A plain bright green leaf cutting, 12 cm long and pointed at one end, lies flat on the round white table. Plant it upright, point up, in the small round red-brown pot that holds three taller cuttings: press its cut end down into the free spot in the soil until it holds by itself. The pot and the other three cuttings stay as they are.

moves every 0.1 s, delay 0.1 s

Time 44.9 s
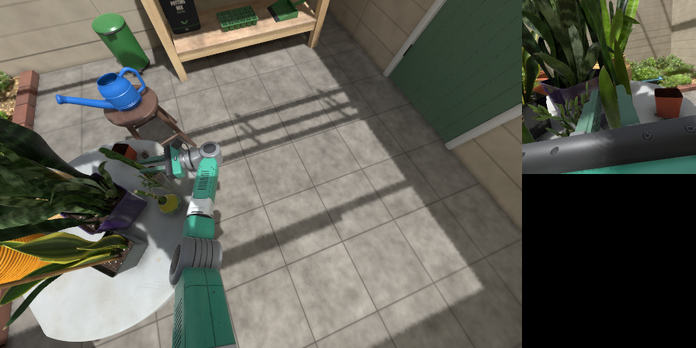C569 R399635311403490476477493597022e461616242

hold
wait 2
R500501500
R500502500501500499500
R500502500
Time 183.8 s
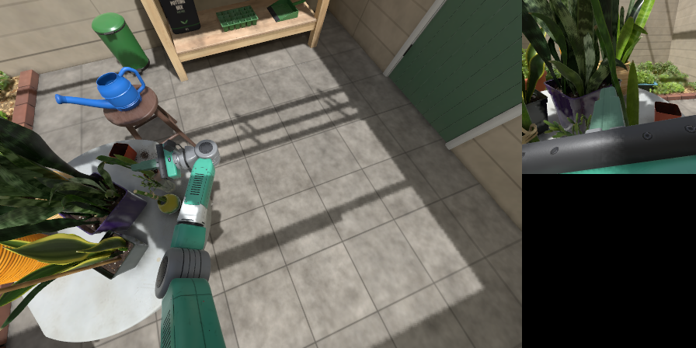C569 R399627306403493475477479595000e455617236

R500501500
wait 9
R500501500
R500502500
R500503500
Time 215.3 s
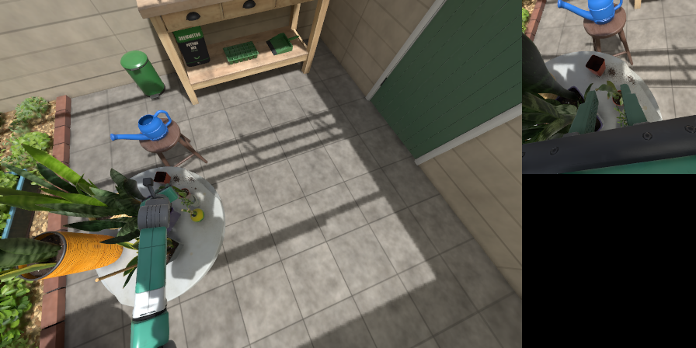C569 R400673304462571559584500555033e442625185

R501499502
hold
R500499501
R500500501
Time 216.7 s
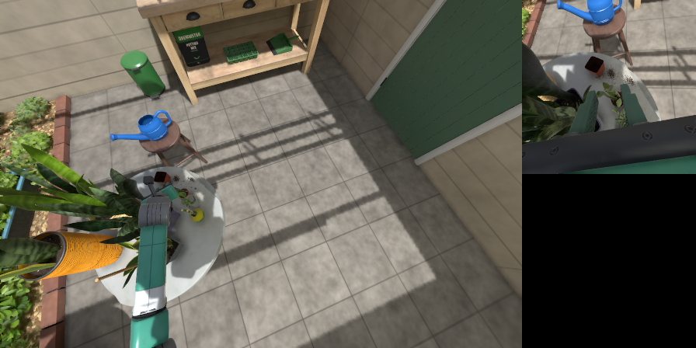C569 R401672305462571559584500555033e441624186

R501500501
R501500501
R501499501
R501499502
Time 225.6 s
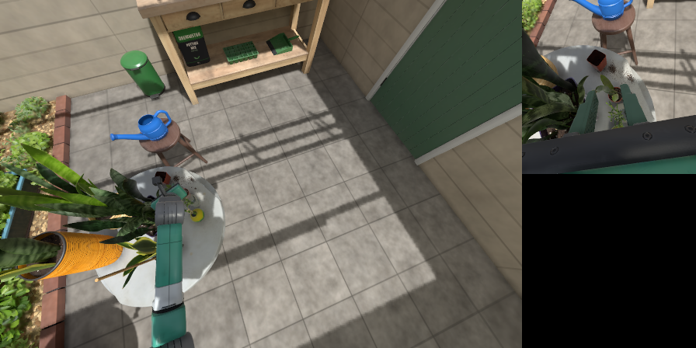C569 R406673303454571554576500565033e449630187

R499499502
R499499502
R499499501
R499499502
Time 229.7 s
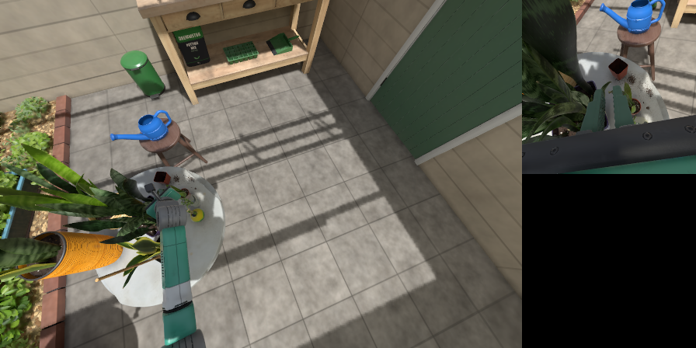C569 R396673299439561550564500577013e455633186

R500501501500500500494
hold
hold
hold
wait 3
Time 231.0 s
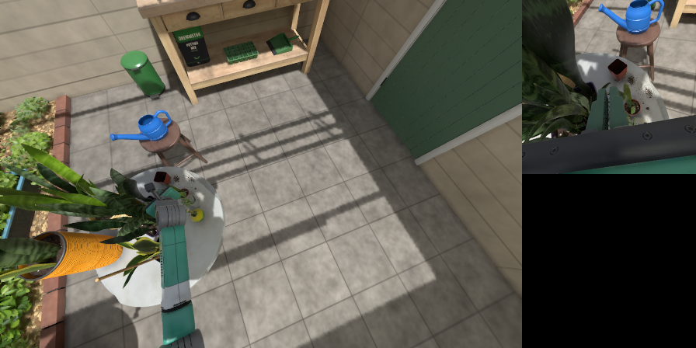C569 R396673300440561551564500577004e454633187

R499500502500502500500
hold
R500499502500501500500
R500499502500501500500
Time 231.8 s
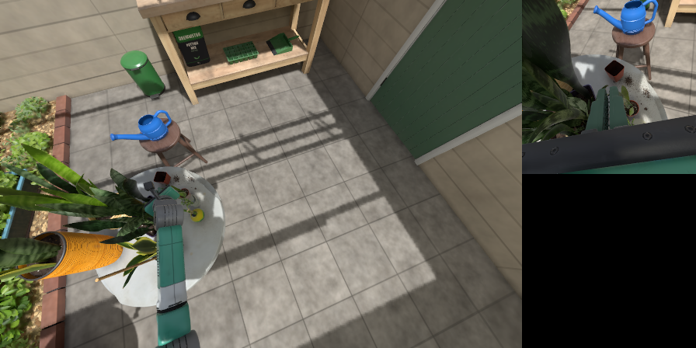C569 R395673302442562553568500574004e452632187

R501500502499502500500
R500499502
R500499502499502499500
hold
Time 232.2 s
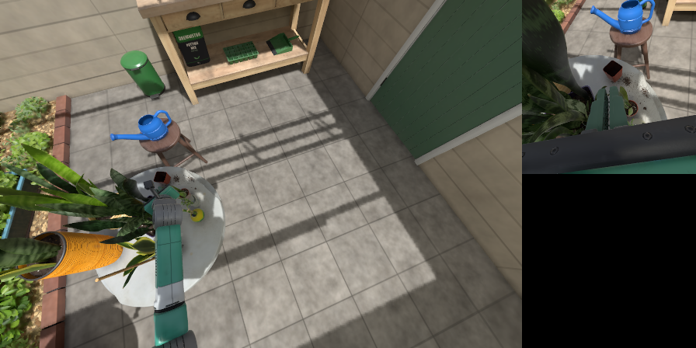C569 R396673302444562554569500572004e451631187

hold
hold
hold
R500500501500501500500
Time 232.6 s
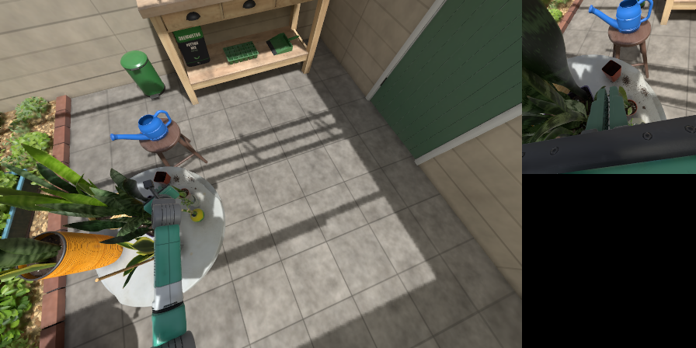C569 R396673303445563554570500571004e450630187

R501500501
R501500502500502500500
R501499502500502500500
R500499502500502500500
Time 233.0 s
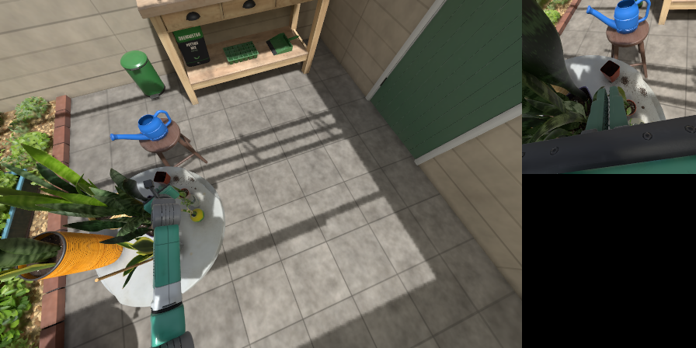C569 R396673303446563555571500570004e449630187

R501499502500502500500
R501500502500502500500
R501499502
R501499501500502500500
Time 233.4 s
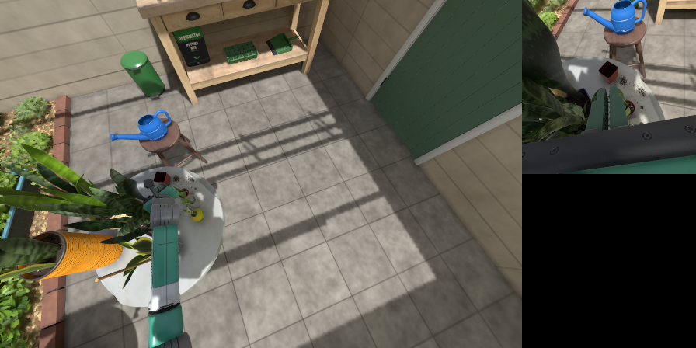C569 R396672304447563557573500568004e448629187

R502500501
R502500500500502499500
R503500501500502499500
R501500501499502500500
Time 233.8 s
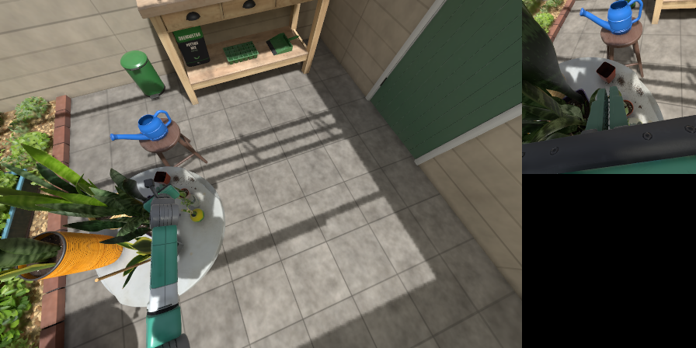C569 R397672304449563558575499566004e447629186

R501500501499502500500e500500500
R502500501500502500500
R502500501500502500500
R502500501500502500500
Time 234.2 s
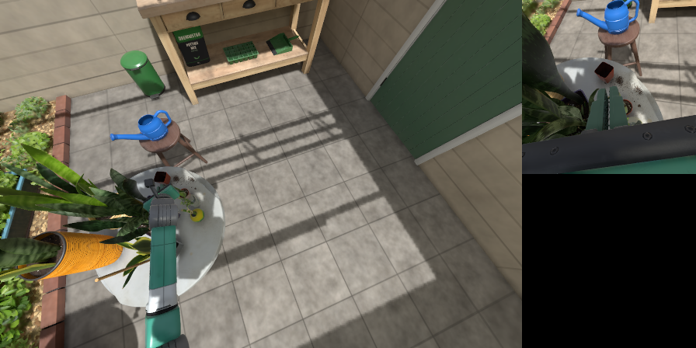C569 R398672305451564559577500564004e447628186

R501500501500502500500
hold
hold
hold
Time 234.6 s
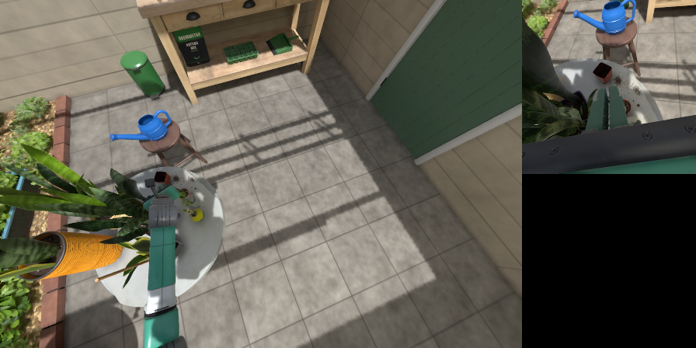C569 R398672305452564560578500562004e446628186

hold
hold
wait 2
R500500501
hold
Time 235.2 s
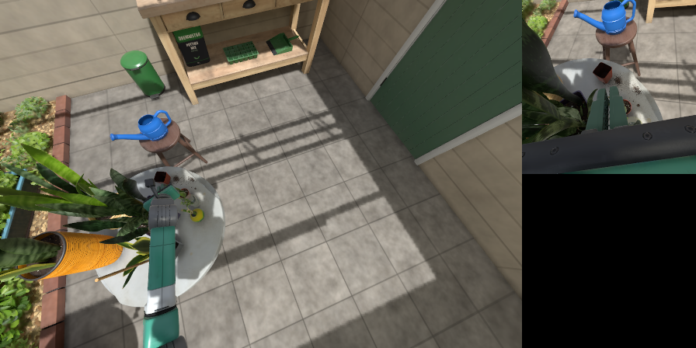C569 R398672305452564560578500562004e446628186

R500500502
hold
R500500501
R500500501
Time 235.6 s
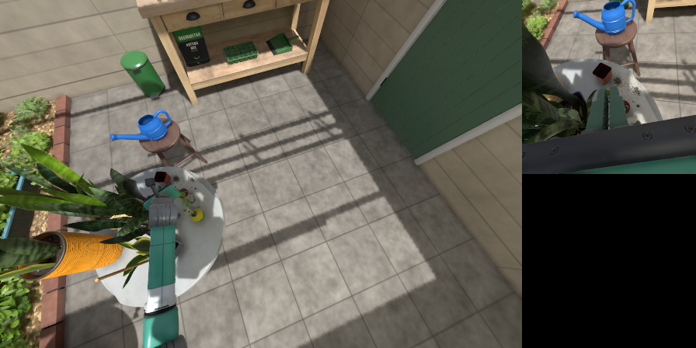C569 R398672306452564560578500562004e446628186

hold
hold
hold
hold
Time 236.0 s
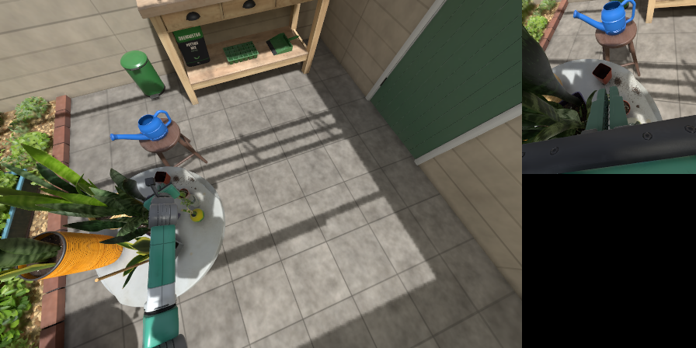C569 R398672306452564560578500562004e446628186

hold
R500500499
hold
R500500499
R500500499
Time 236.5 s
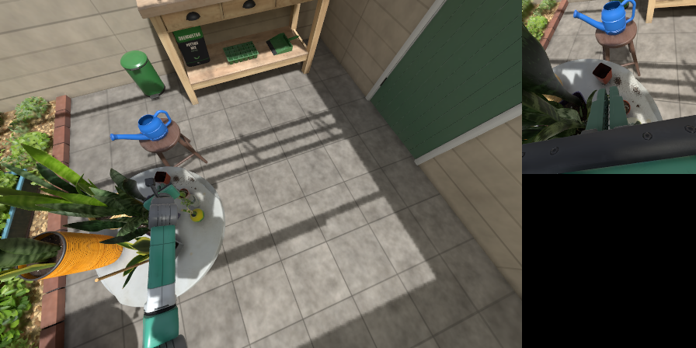C569 R398672306452564560578500562004e446628186

R501500498
hold
R501500499
R500500499
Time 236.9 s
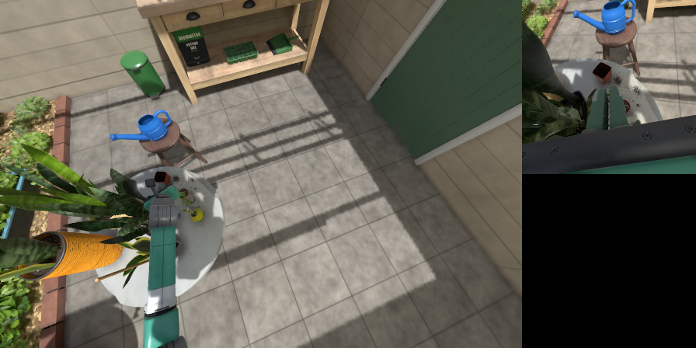C569 R399672305452564560578500562004e446628186

hold
R500501499
hold
R500500499
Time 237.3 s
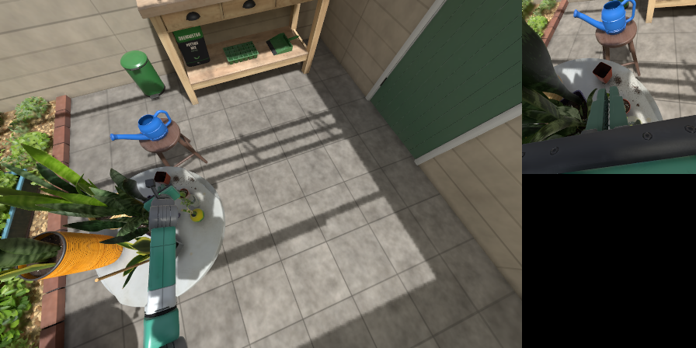C569 R399672305452564560578500562005e446628185

hold
hold
R500500500
hold
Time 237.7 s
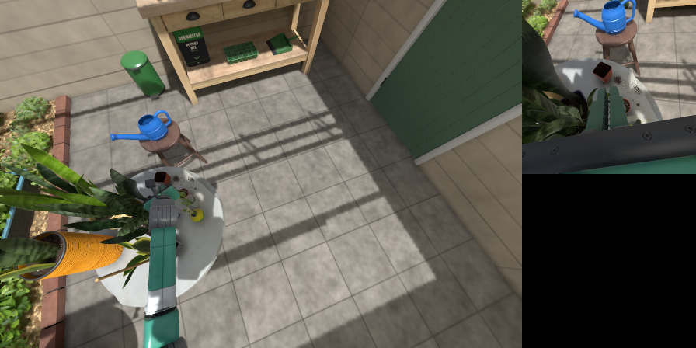C569 R399672305452564560578500562004e446628185

hold
R501500500
R502500500
R503500499500499500500
hold
R502500500
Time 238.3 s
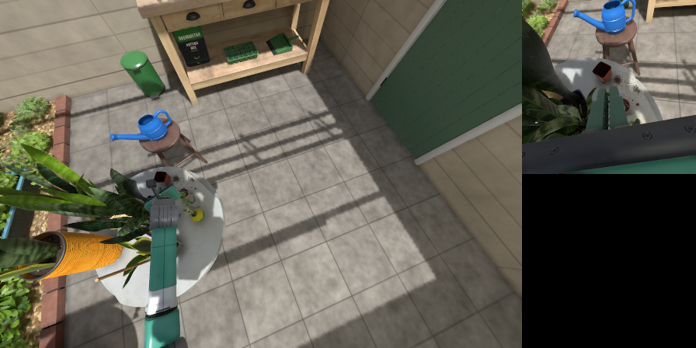C569 R399672304452564560578500563004e447628185

R502500500
R503500500500499500500
R503501500
R503501500
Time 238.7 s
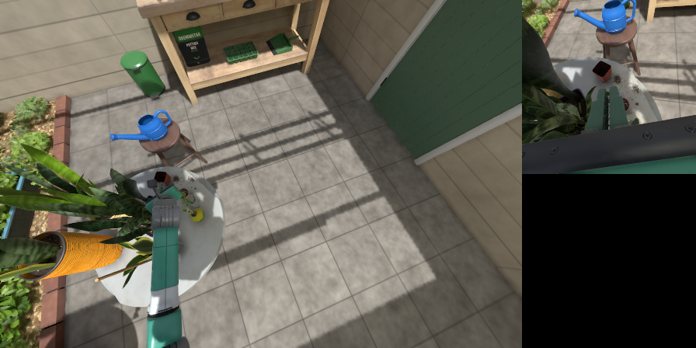C569 R400672304451564559577500564004e448629185

R503500499
R502500499499499499500
R502501500
R502501500
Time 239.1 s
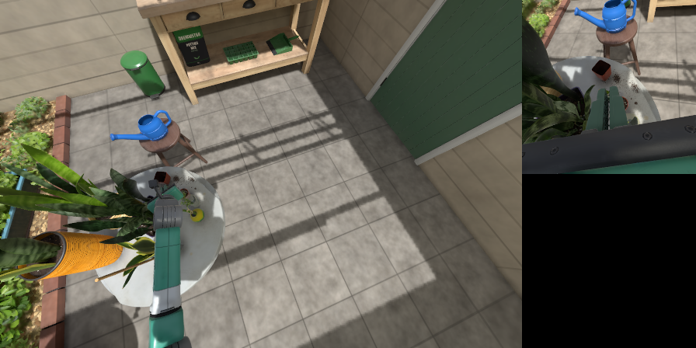C569 R401673304451564559577500564004e448629185

R503500499
R503500499
R502500499499499499513
hold
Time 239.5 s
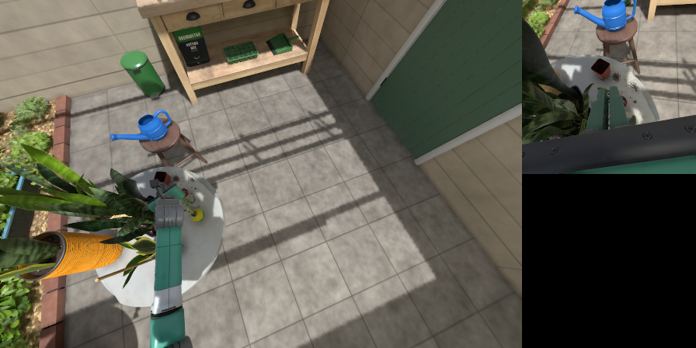C569 R403673304451565558576500564004e449630185

hold
hold
R500500500500500500516
R501499499
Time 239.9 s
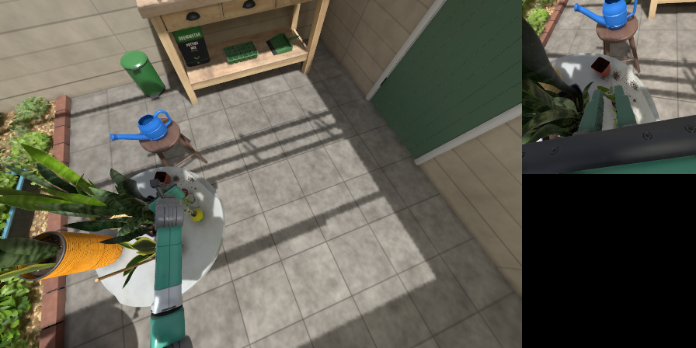C569 R403673304451566557576500565017e449630185

R502497498500500500522
R504495496499500499500
R505494494497500498514
R504495492496500497500e499499496
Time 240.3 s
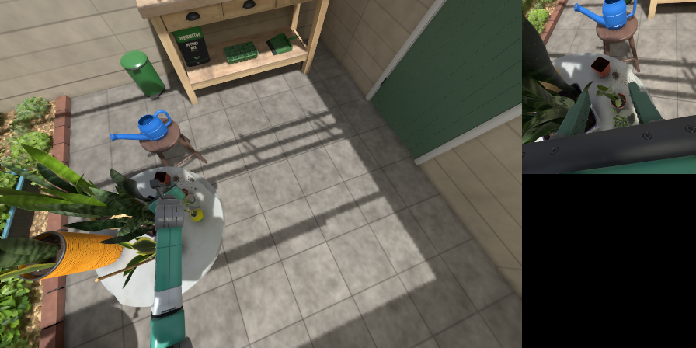C569 R404672303451566557576500565055e449630184

R503496492497500497500
R503498493498500498500
R501498496
R501499498
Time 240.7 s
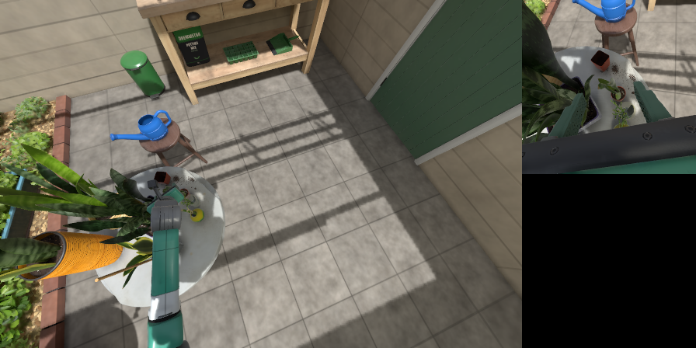C569 R405670300454570554576500565069e448629182

hold
hold
hold
R504491501501496501492
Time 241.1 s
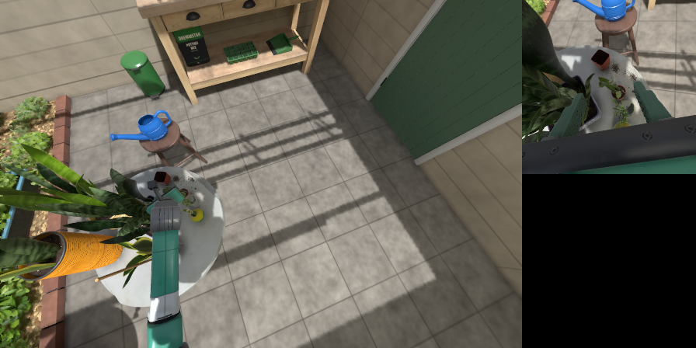C569 R405669299454570554576500565069e448629182

R508482501501491501481
R512473502502486502500
R511468503503483503493
R509470506503482504500e512507526
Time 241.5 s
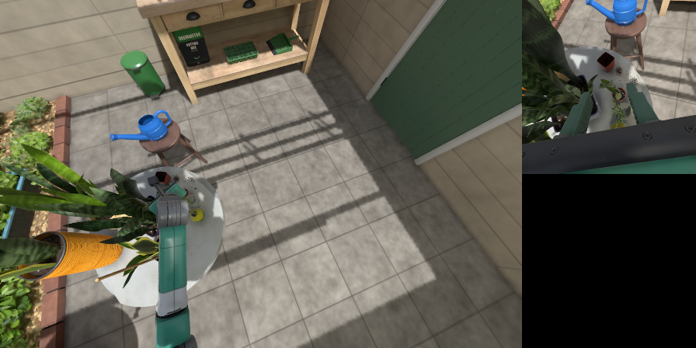C569 R409661299445568548566500575042e451631185

R504474509502481505493e506503532
R501477511501481505500e498497535
R499477511501482505493e493492535
R499477511502482505500
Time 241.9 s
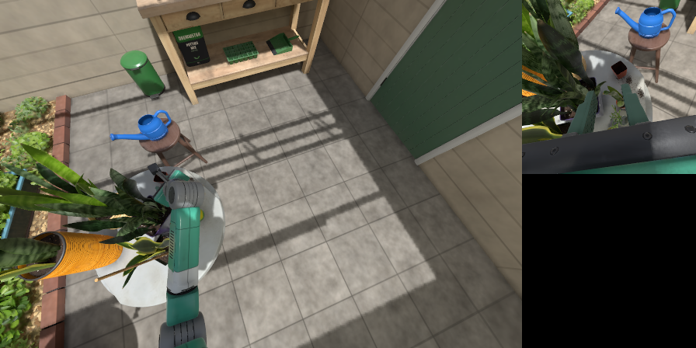C569 R411650303430563533544501590028e454632197

R499477511502482505493
R499477512502482505500
R498477512501482505495
R494478510500482505500
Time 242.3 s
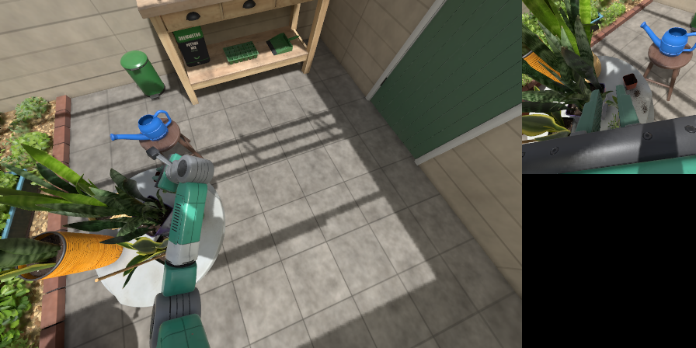C569 R410641308420557516519500598016e450626212

R490478510500482505495
R488478510500482505500e499477538
R488478510500483505500
R491481509500486504500
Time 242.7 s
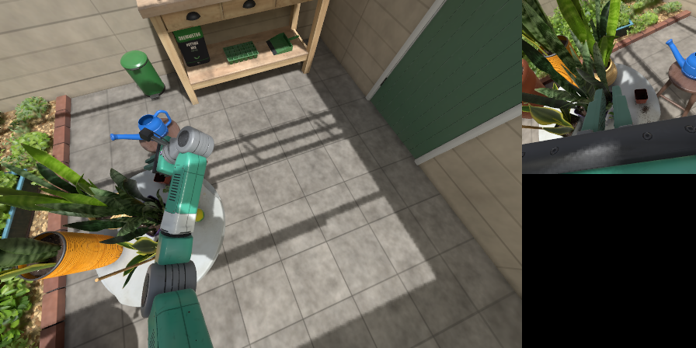C569 R406631312414551493493500600012e448617229

R492485506500488503497
R495489504500491502500
R496492503500494502500
hold
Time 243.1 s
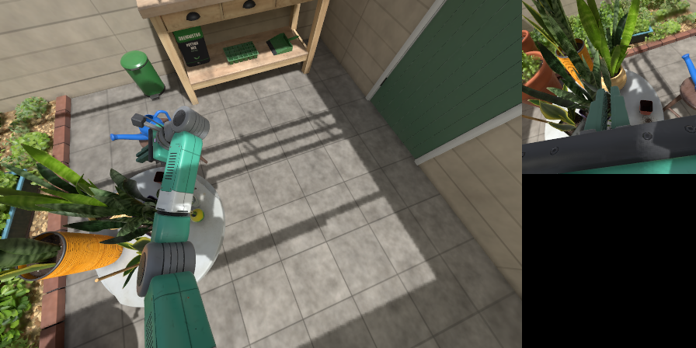C569 R403625314414548480477500597007e448609240

hold
R500500500
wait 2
R500501500
R500505500e502505501
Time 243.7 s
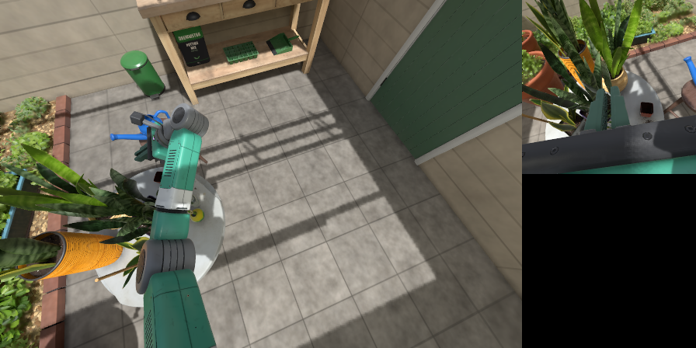C569 R403625315414547479476500597007e448607241

R500510500e502510501
R501515500e500515501
R500519500e500519501
R500523500e500521501
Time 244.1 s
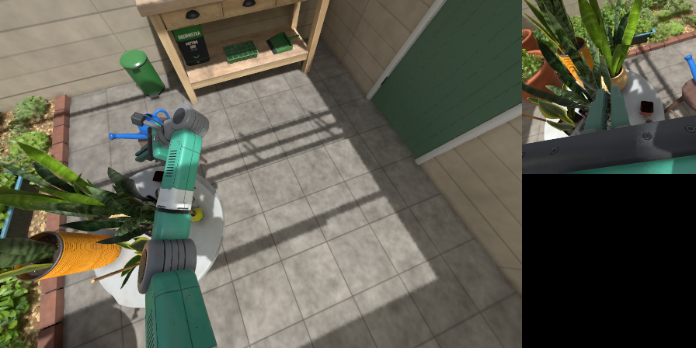C569 R403626315414547479475500597007e449608241

R500526500e501522500
R500524500e501521500
R500519500e500519501
R500518500e500519501
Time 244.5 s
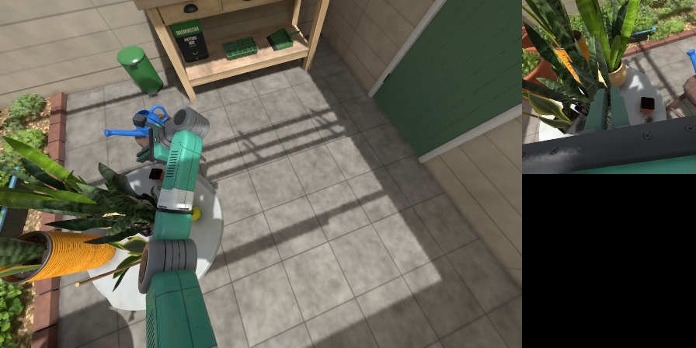C569 R403627315414547479476499597007e449608241

R500519500e500519501
R500519499e500519501
R500518500e500518501
R500519500e500519501
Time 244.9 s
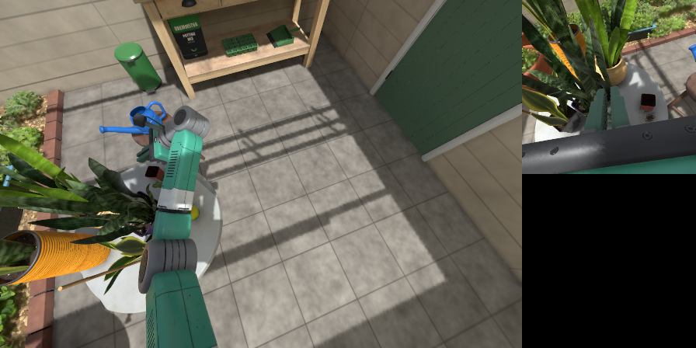C569 R403627315414547479476500597007e449609241

R500519500e500519501
R500519500e500519501
R500519500e500519501
R500519500e500519501
